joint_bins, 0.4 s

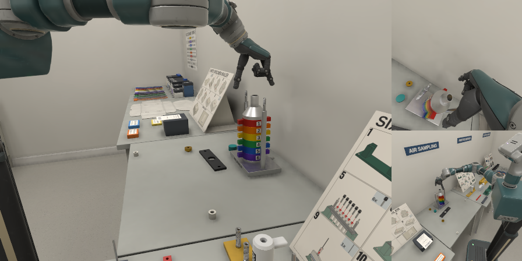R joints 83 61 -84 99 52 -75 70, 610 -304 271, 0 0 -100, 90 -45 0, 71, tips 15 -12 123, 15 105 124, 6 43 75, -10 40 66, -22 39 60. Torso joints 750. Base. Camera -11 -833 388, 56 77 -31, 80 -60 -5

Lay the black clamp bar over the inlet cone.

125 130 130 143 125 122 146 161 129 138 130 128 123 129 128 128 128 128 128 128 128 128 128 128 128 128 128
